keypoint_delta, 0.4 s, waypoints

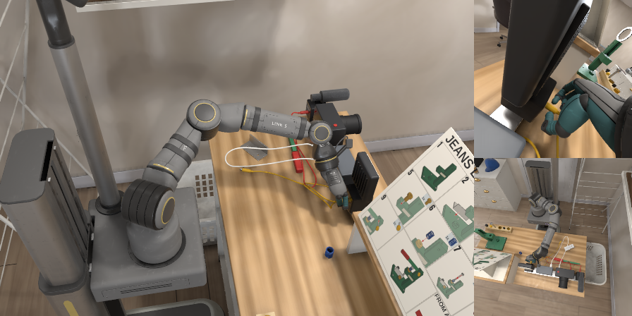R 293 976 806, 26 96 3, 13 0 -99, 10, tips 13 24 91, 15 54 92, 5 37 55. Base. Camera 1030, 0 70 71, 100 0 0

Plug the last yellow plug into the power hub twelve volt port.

R495490499499501504500501495t501499500i500501500m500499507 B500499500
